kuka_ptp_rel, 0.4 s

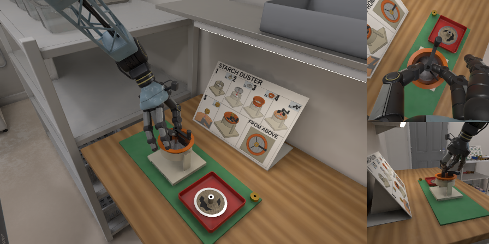R joints 10 29 29 113 120 -55 34, 698 5 180, 22 -48 -85, -91 -41 0, 13, tips 0 -19 175, 30 95 176, 0 17 177, -30 94 176. Torso joints 516. Camera 337 -498 686, 49 62 -61, 78 -62 0

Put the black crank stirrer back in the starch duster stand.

PTP_REL {A1 -1.03, A2 2.12, A3 -1.19, A4 0.83, A5 -2.53, A6 1.47, A7 3.22}
GRIP(0.1)
